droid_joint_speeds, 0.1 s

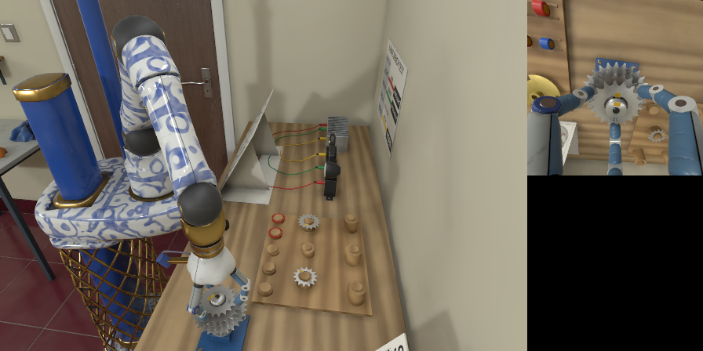R joints 58 30 -2 107 2 43 -120, 285 -385 953, 0 1 -100, 53 85 1, 71, tips 0 -42 146, 39 22 146, -38 22 146. Torso joints 585. Base. Camera 403 -838 1553, -2 84 -55, 100 0 -3

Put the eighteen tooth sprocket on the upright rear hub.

[-0.01, 0.03, 0.00, 0.02, 0.00, -0.06, 0.01, 0.60, 0.000, 0.000, 0.000, 0.000, 0.000, 0.000, 0.000, 0.000, 0.000, 0.000, 0.000, 0.000, 0.00]
